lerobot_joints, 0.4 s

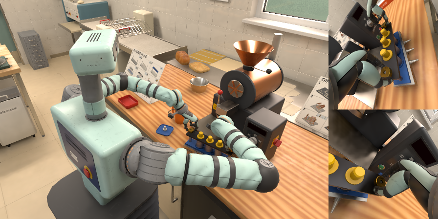R joints 61 65 -67 112 69 -90 110, 503 -250 124, -1 0 -100, 96 -29 -1, 14, tips 14 22 104, 13 59 105, 6 37 57. L joints 75 36 -75 95 81 -59 40, 476 -30 125, -1 1 -100, -56 83 1, 13, tips 12 -23 104, 13 -60 105, 5 -37 57. Torso joints 346. Base. Camera -247 -559 870, 58 58 -57, 70 -71 -1
{"right_j1.pos": 60.9, "right_j2.pos": 64.7, "right_j3.pos": -66.8, "right_j4.pos": 111.9, "right_j5.pos": 69.2, "right_j6.pos": -90.1, "right_j7.pos": 110.0, "right_grip.pos": 17, "right_thumb_x.pos": 13.6, "right_thumb_y.pos": 21.5, "right_thumb_z.pos": 103.9, "right_index_x.pos": 12.8, "right_index_y.pos": 59.3, "right_index_z.pos": 105.1, "right_middle_x.pos": 5.7, "right_middle_y.pos": 37.2, "right_middle_z.pos": 56.5, "left_j1.pos": 74.7, "left_j2.pos": 35.5, "left_j3.pos": -74.5, "left_j4.pos": 95.3, "left_j5.pos": 81.0, "left_j6.pos": -58.7, "left_j7.pos": 39.5, "left_grip.pos": 16, "left_thumb_x.pos": 12.1, "left_thumb_y.pos": -22.7, "left_thumb_z.pos": 103.8, "left_index_x.pos": 12.9, "left_index_y.pos": -59.8, "left_index_z.pos": 105.4, "left_middle_x.pos": 5.0, "left_middle_y.pos": -36.5, "left_middle_z.pos": 56.5, "t1.pos": 346.2, "forward.pos": 0.0, "left.pos": 0.0, "turn_left.pos": 0.0}

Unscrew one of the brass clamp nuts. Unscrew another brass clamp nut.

{"right_j1.pos": 58.6, "right_j2.pos": 72.8, "right_j3.pos": -66.2, "right_j4.pos": 104.8, "right_j5.pos": 85.9, "right_j6.pos": -49.7, "right_j7.pos": 30.5, "right_grip.pos": 1, "right_thumb_x.pos": 12.8, "right_thumb_y.pos": 35.0, "right_thumb_z.pos": 100.8, "right_index_x.pos": 14.8, "right_index_y.pos": 42.1, "right_index_z.pos": 100.5, "right_middle_x.pos": 5.7, "right_middle_y.pos": 37.2, "right_middle_z.pos": 53.9, "left_j1.pos": 76.8, "left_j2.pos": 26.9, "left_j3.pos": -76.5, "left_j4.pos": 99.0, "left_j5.pos": 70.0, "left_j6.pos": -96.5, "left_j7.pos": 113.4, "left_grip.pos": 0, "left_thumb_x.pos": 15.2, "left_thumb_y.pos": -36.7, "left_thumb_z.pos": 99.8, "left_index_x.pos": 15.1, "left_index_y.pos": -42.0, "left_index_z.pos": 100.8, "left_middle_x.pos": 5.0, "left_middle_y.pos": -37.6, "left_middle_z.pos": 53.2, "t1.pos": 346.0, "forward.pos": -0.1, "left.pos": 0.1, "turn_left.pos": 0.0}
